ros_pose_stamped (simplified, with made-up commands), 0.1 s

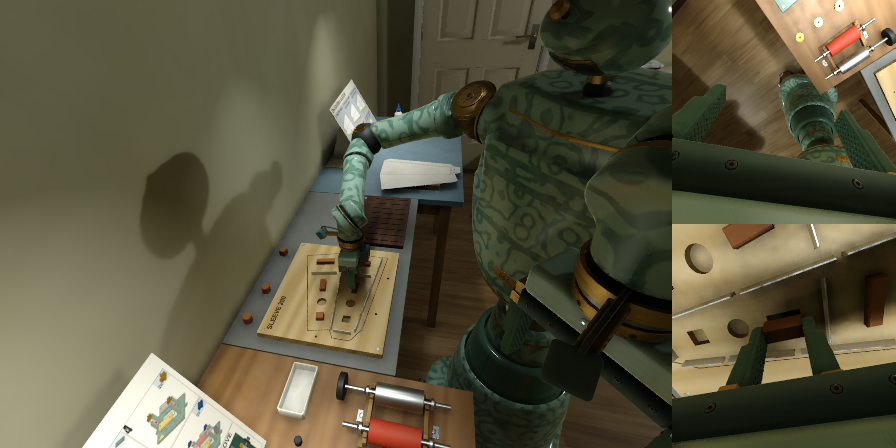R 390 -266 56, 0 0 -100, -64 -77 0, 37. L 451 291 443, 0 0 -100, 0 -100 0, 110. Base. Camera 678 357 762, -30 -74 -60, -90 43 -8
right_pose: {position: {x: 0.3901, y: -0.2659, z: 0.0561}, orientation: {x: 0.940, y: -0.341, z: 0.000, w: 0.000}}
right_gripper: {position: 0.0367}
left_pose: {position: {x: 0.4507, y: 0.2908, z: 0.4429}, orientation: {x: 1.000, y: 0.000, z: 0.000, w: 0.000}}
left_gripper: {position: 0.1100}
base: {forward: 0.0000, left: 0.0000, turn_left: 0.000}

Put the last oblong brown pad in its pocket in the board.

right_pose: {position: {x: 0.3891, y: -0.2662, z: 0.0477}, orientation: {x: 0.940, y: -0.341, z: 0.000, w: 0.000}}
right_gripper: {position: 0.0003}
left_pose: {position: {x: 0.4507, y: 0.2908, z: 0.4431}, orientation: {x: 1.000, y: 0.000, z: 0.000, w: 0.000}}
